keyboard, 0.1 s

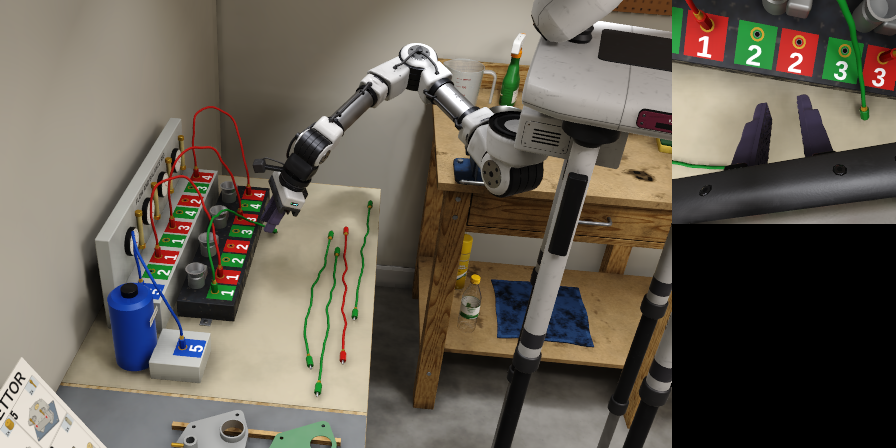R -105 957 1451, -43 90 3, -28 -16 95, 26. Base. Camera 1087, 3 55 84, 100 -5 0

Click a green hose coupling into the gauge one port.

> f1 w20 i1 q2 l4
